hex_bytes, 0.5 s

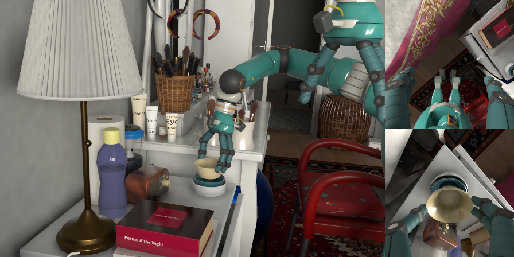R 64 347 1000, -21 97 -13, 53 0 -85, 79, tips 0 -50 146, 12 46 147, -12 48 147. L 236 92 566, 0 100 0, -53 0 85, 126, tips 0 75 145, 12 -74 147, -12 -74 147. Camera 1094, 1 24 97, 100 -3 0

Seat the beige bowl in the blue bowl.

81A7F084C8008007FF7CF8008008008008008008008008008017FE8008008007FF000800800800800800800800800800
